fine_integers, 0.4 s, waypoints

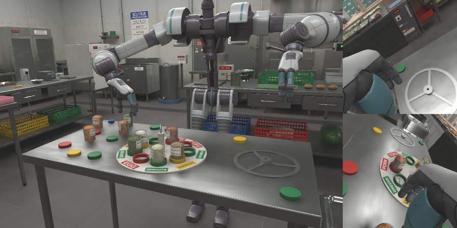R 568 -281 129, 1 0 -100, 32 95 1, 80, tips 21 7 153, 29 108 155, 6 108 154. L 578 440 247, 1 0 -100, -100 -1 -1, 75, tips 21 -10 153, 30 -106 155, 6 -106 155. Base. Camera 1666 423 445, -89 -37 -25, -38 92 -3
56807,-28087,12883,5149,30922,68,7984,2126,744,15318,2945,10752,15467,595,10785,15420,57805,44039,24702,-22256,22127,-117,7513,2136,-1013,15324,3016,-10562,15466,564,-10569,15484,0,0,0

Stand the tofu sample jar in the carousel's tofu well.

56255,-31194,11452,2737,31262,-68,8015,2158,721,15317,2942,10773,15466,596,10805,15423,57797,44035,24704,-22256,22124,-104,7564,2077,-992,15321,3010,-10628,15463,560,-10589,15487,0,4,2
